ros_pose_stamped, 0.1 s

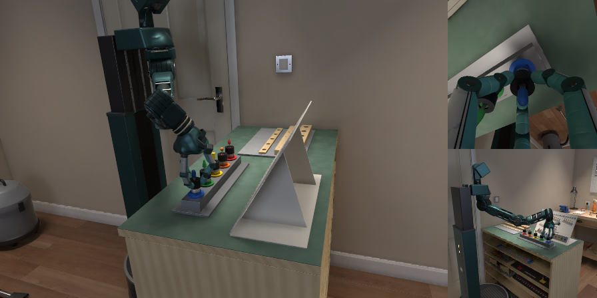R 460 -437 950, 0 0 -100, -85 -52 0, 29, tips 0 -22 152, 20 11 152, -21 12 152. Base. Camera 905 -1141 1332, -41 85 -33, 91 42 -7
pose: {position: {x: 0.4602, y: -0.4367, z: 0.9500}, orientation: {x: -0.873, y: 0.488, z: 0.002, w: 0.001}}
gripper: {position: 0.0291}
thumb: {thumb_x: 0.0000, thumb_y: -0.0223, thumb_z: 0.1519}
index: {index_x: 0.0196, index_y: 0.0113, index_z: 0.1520}
middle: {middle_x: -0.0205, middle_y: 0.0118, middle_z: 0.1519}
base: {forward: 0.0000, left: 0.0000, turn_left: 0.000}

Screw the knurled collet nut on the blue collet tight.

pose: {position: {x: 0.4595, y: -0.4360, z: 0.9499}, orientation: {x: -0.735, y: 0.679, z: 0.001, w: 0.001}}
gripper: {position: 0.0144}
thumb: {thumb_x: 0.0000, thumb_y: -0.0104, thumb_z: 0.1469}
index: {index_x: 0.0027, index_y: 0.0014, index_z: 0.1440}
middle: {middle_x: -0.0045, middle_y: 0.0028, middle_z: 0.1439}
base: {forward: -0.0001, left: 0.0000, turn_left: 0.000}
